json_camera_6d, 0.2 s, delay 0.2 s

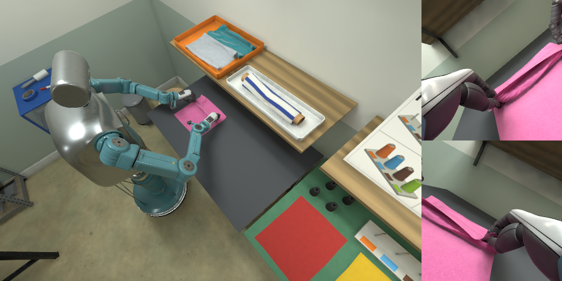R 26 -139 1289, 25 1 97, 64 -75 -16, 0, tips 13 51 120, 22 53 124, 4 58 126. L -117 -282 1392, 52 28 81, -69 69 20, 0, tips 14 -41 125, 22 -50 126, 4 -46 123. Base. Camera 1073, -13 -49 -86
{"right": {"position": [0.026, -0.139, 1.289], "rotation": [-0.728, -0.657, 0.195, 0.638, -0.754, -0.158], "gripper": 0.000, "thumb": [0.013, 0.051, 0.120], "index": [0.022, 0.053, 0.124], "middle": [0.004, 0.058, 0.126]}, "left": {"position": [-0.117, -0.282, 1.392], "rotation": [0.500, 0.665, -0.554, -0.694, 0.691, 0.203], "gripper": 0.000, "thumb": [0.014, -0.041, 0.125], "index": [0.022, -0.050, 0.126], "middle": [0.004, -0.046, 0.123]}, "base": [0.000, 0.000, 0.000]}

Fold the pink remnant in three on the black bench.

{"right": {"position": [0.026, -0.143, 1.282], "rotation": [-0.728, -0.657, 0.195, 0.638, -0.754, -0.158], "gripper": 0.000, "thumb": [0.019, 0.070, 0.109], "index": [0.019, 0.035, 0.116], "middle": [0.005, 0.046, 0.120]}, "left": {"position": [-0.117, -0.287, 1.386], "rotation": [0.500, 0.665, -0.555, -0.694, 0.691, 0.202], "gripper": 0.000, "thumb": [0.019, -0.077, 0.106], "index": [0.018, -0.026, 0.113], "middle": [0.005, -0.039, 0.119]}, "base": [0.000, 0.000, 0.000]}
